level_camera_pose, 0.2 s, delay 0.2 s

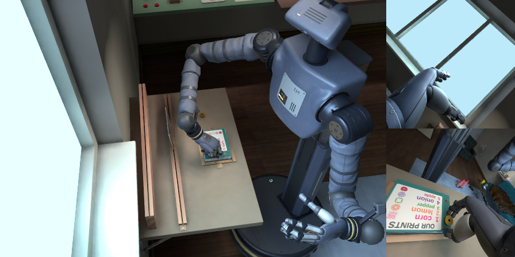R 53 1267 957, 0 100 -1, 96 0 -28, 31, tips 15 23 124, 24 70 125, 7 70 125, -10 40 66, -21 39 60. L 261 869 463, -81 -13 58, 54 26 80, 96, tips 15 12 123, 21 -106 124, 4 -106 125, -13 -107 122, -28 -104 102. Camera 1313, -1 75 66, 100 2 0
R513817489500600499596500472031t500500500i500500500m500500500r500500500l500500500 L565717366419487558554526580096t500500500i500500500m500500500r500500500l500500500

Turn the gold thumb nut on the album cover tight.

R514817489501600499584500555022t500505500i500496500m500496500
